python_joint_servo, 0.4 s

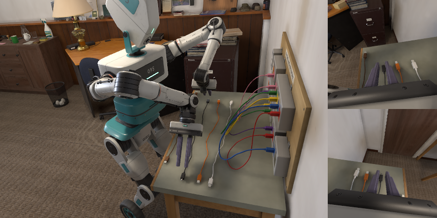R joints 114 15 -128 105 -94 92 -28, 472 -231 69, 24 -63 -74, -94 -35 0, 22. L joints 121 36 -137 132 -77 95 12, 261 335 68, -23 63 -74, 94 35 0, 22. Torso joints 289. Base. Camera 921 -790 769, -58 63 -52, 78 62 -11
right.servo_j([1.992, 0.266, -2.239, 1.832, -1.645, 1.606, -0.485])
right.gripper.move(0.022)
left.servo_j([2.119, 0.624, -2.390, 2.303, -1.349, 1.659, 0.212])
left.gripper.move(0.022)
torso.move(0.289)
base.move(0.000, 0.000, 0.000)

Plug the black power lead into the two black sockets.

right.servo_j([1.970, 0.264, -2.249, 1.823, -1.657, 1.589, -0.476])
left.servo_j([2.078, 0.630, -2.386, 2.298, -1.383, 1.655, 0.226])
